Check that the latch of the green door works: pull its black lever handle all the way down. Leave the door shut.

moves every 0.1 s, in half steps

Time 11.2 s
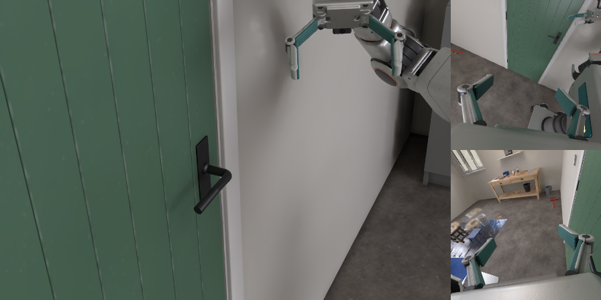C533 R538626494493543410401505510144e581665586 L684628398418555514517500599144e780657356

R500500500500500500492
R494506499504502503500
R486516496511506506485
R475530492521514509500
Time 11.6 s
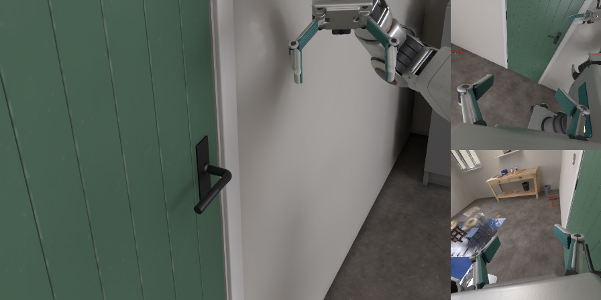C533 R537627494492544411401504511129e581664586 L684628398418555514517500599144e780657356

R463542488530520513493
R455550487538524516500
R450556486542526517493
R450558484544526519500
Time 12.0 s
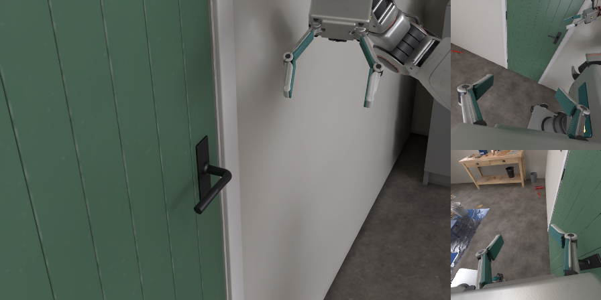C533 R530635492477560424403492523115e582657587 L684628398418555514517500599144e780657356

R450558484544526519492
R450558482544526519500e486442486
R448558484544528519493
R448558484544528519500
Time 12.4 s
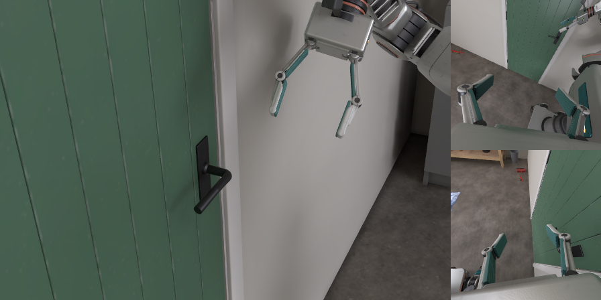C533 R522644489461573444409476533099e581648585 L684628398418555514517500599144e780657356

R448558484544528519493
R450556484544526519500
R450556484542526519493
R450556486542526519500
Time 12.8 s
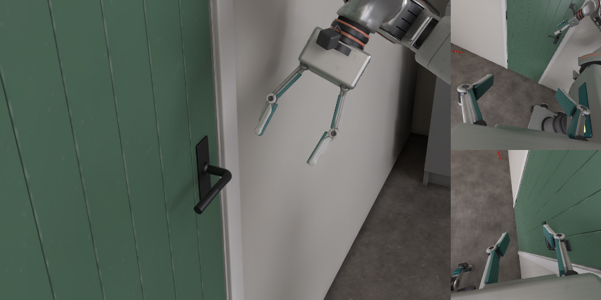C533 R514652487447579468417459538085e577637580 L684628398418555514517500599144e780657356

R450556486542526519493
R451554488544526519500e452440430
R451554488543526521492
R451554490543526521500
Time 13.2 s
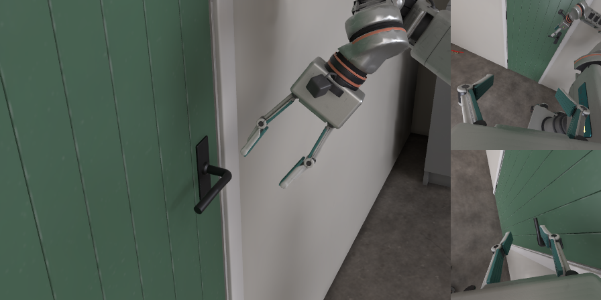C533 R506661485437577495427443537070e570627570 L684628398418555514517500599144e780657356

R451554492543526521500
R450552496542526519500
R450550498542526519500
R453546501538524516500
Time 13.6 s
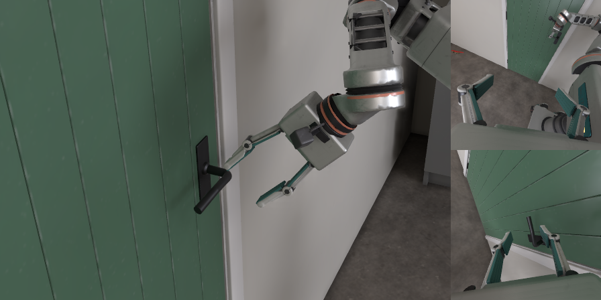C533 R500668485431570518437430533070e562619555 L684628398418555514517500599144e780657356

R464538500532518513500
R476528500523512510500
R486516500e490480458
hold
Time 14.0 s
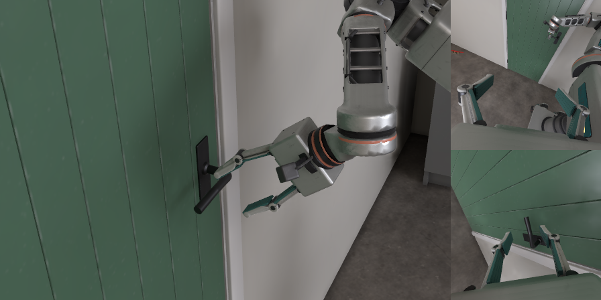C533 R495673485430562535444422527070e558614543 L684628397418555514517500599144e780657356

hold
hold
R500502500500500500500
hold
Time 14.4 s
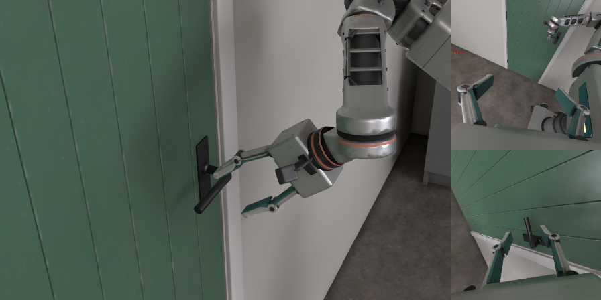C533 R494673485429562535444421527070e558613542 L684628397418555514517500599144e780657356

hold
R476520512500500500478e500500500
R452540525e500500498
R429560538500502500500e498504498
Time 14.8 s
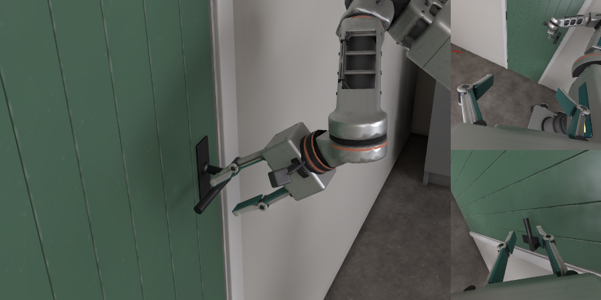C533 R490676487429562535445421527048e558613542 L684628398417555514517500599144e780657356

R421566542e495504493
R429558538e492510497
R443546530
R465530519
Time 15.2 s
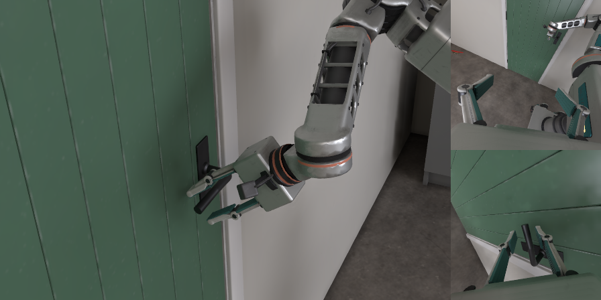C533 R480685492430562536445421528048e557614541 L684628398417555514517500599144e780657356

R480516511
hold
R498500502500500502460
R500500500500500500460
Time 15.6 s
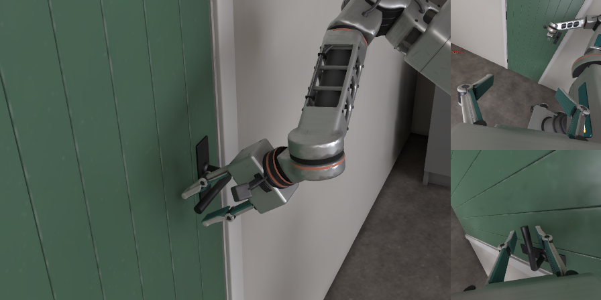C533 R478686493430562535445421528044e557615541 L684628398417555514517500599144e780657356

R500500500500500500460
R500500500500500500466
hold
hold
